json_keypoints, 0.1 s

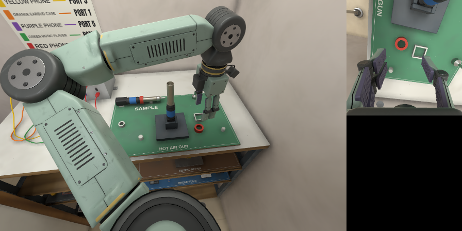R 573 -154 951, 6 0 -100, 97 22 6, 62. Camera 234 -10 1299, 67 -8 -74, -12 -99 0
{"arm": {"points": [565.9, -154.2, 1070.9, 533.0, -163.1, 948.8, 612.9, -145.5, 953.5]}}

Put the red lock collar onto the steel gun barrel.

{"arm": {"points": [569.3, -154.1, 1030.1, 536.6, -174.9, 909.4, 607.2, -133.4, 910.9]}}
